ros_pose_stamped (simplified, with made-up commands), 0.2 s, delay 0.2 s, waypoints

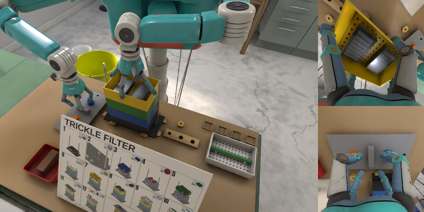R 339 -321 92, 0 0 -100, -39 92 0, 53, tips 0 -33 123, 34 0 123, 0 33 123, -34 0 123. L 360 -93 224, 0 -2 -100, 89 -46 1, 114, tips 0 63 124, 93 0 112, 0 -64 124, -91 0 113. Base. Camera 860 -15 702, -65 3 -76, -1 100 5
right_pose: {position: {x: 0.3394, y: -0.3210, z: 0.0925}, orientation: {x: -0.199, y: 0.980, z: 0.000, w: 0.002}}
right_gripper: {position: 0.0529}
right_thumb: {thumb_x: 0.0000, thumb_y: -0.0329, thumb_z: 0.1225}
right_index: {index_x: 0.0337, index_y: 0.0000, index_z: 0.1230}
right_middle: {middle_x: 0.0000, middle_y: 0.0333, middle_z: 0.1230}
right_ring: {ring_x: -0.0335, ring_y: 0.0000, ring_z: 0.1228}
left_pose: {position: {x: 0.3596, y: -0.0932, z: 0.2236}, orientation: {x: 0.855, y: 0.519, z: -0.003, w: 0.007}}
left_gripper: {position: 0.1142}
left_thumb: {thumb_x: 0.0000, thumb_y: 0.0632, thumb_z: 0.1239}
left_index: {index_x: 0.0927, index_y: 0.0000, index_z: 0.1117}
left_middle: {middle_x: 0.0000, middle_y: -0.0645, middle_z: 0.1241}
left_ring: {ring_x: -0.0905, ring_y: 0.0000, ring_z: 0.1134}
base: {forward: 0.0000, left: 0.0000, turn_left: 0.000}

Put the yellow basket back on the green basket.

right_pose: {position: {x: 0.3394, y: -0.3211, z: 0.0925}, orientation: {x: -0.198, y: 0.980, z: 0.000, w: 0.002}}
right_gripper: {position: 0.0530}
right_thumb: {thumb_x: 0.0000, thumb_y: -0.0330, thumb_z: 0.1225}
right_index: {index_x: 0.0339, index_y: 0.0000, index_z: 0.1230}
right_middle: {middle_x: 0.0000, middle_y: 0.0327, middle_z: 0.1229}
right_ring: {ring_x: -0.0337, ring_y: 0.0000, ring_z: 0.1228}
left_pose: {position: {x: 0.3592, y: -0.0926, z: 0.2223}, orientation: {x: 0.855, y: 0.518, z: 0.004, w: 0.005}}
left_gripper: {position: 0.1025}
left_thumb: {thumb_x: 0.0000, thumb_y: 0.0643, thumb_z: 0.1239}
left_index: {index_x: 0.0919, index_y: 0.0000, index_z: 0.1116}
left_middle: {middle_x: 0.0000, middle_y: -0.0656, middle_z: 0.1241}
left_ring: {ring_x: -0.0907, ring_y: 0.0000, ring_z: 0.1142}
base: {forward: -0.0004, left: 0.0000, turn_left: -0.001}
